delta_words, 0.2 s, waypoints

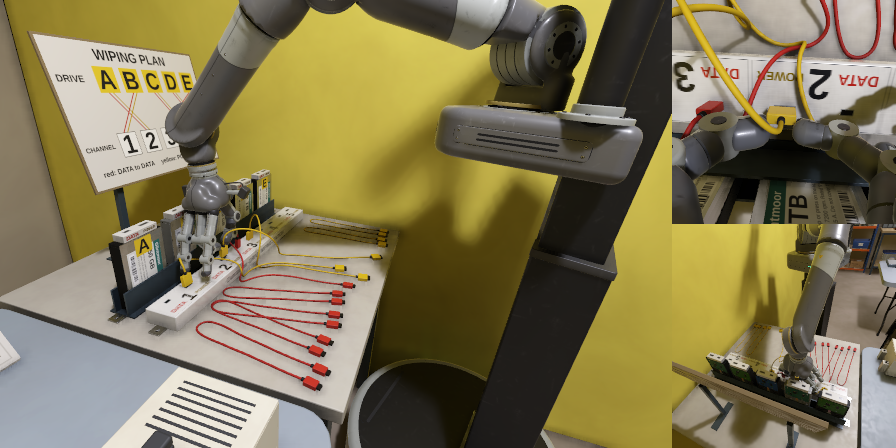R -249 382 719, 15 99 1, -29 5 -96, 16, tips 0 -22 159, 30 100 175, 0 17 160, -30 95 177. Base. Camera 454, 3 39 92, 100 -8 0

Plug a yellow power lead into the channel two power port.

R left 2 down 4 near 1 tipnear 1 close 14t500512493i500500500m500481489r500500500 B500500500
